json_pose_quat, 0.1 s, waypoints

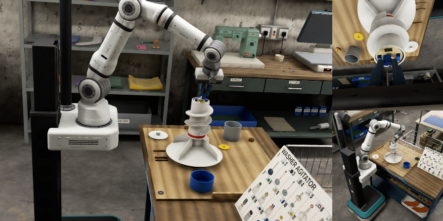R 522 -126 342, 1 41 -91, -100 1 0, 15. Base. Camera 88 -1752 917, 16 91 -37, 99 -13 9
{"arm": {"position": [0.522, -0.126, 0.342], "rotation": [0.149, -0.689, 0.694, 0.145], "gripper": 0.015}, "base": [0.000, 0.000, 0.000]}

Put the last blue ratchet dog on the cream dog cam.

{"arm": {"position": [0.520, -0.128, 0.336], "rotation": [0.146, -0.691, 0.692, 0.146], "gripper": 0.009}}
